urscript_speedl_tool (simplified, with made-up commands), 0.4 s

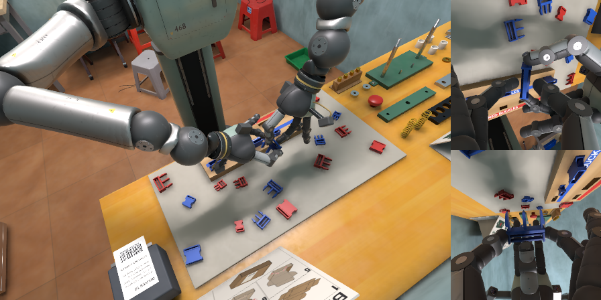R 51 508 378, 73 57 38, -47 0 89, 45, tips 0 -32 145, 23 80 145, 0 31 146, -23 84 143. L 66 497 386, -43 87 -24, -77 -49 -40, 18, tips 0 19 145, 23 -96 135, 0 -17 146, -23 -103 129. Base. Camera 646, -10 80 59, 99 12 0

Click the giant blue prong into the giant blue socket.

right: speedl(in_tool([-0.001, 0.000, 0.001, 0.00, 0.00, 0.00]), a=5)
right: rq_move(193)
right: set_thumb([0.000, 0.000, 0.000])
right: set_index([0.000, 0.000, 0.000])
right: set_middle([0.000, 0.000, 0.000])
right: set_ring([0.000, 0.000, 0.000])
left: speedl(in_tool([-0.001, -0.003, 0.009, 0.00, 0.00, 0.00]), a=5)
left: rq_move(240)
left: set_thumb([0.000, -0.012, -0.001])
left: set_index([0.000, -0.007, -0.006])
left: set_middle([0.000, 0.015, -0.002])
left: set_ring([0.000, 0.000, 0.000])
set_base([0.000, 0.000, 0.000])
